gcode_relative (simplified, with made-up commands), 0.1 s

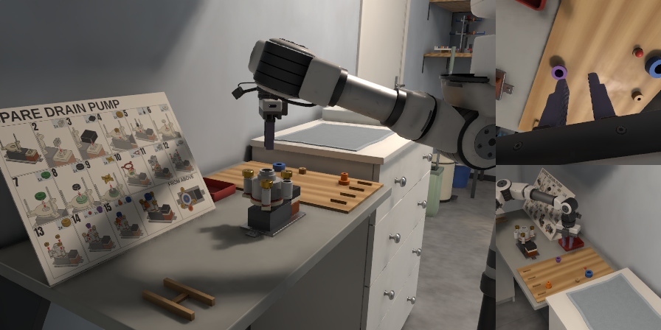R 672 -248 122, 0 1 -100, 34 -94 -1, 26. Base. Camera 419 858 363, 26 -93 -26, -96 -27 1

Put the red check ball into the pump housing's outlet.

G91 G1 X4.6 Y-22.6 Z-6.5
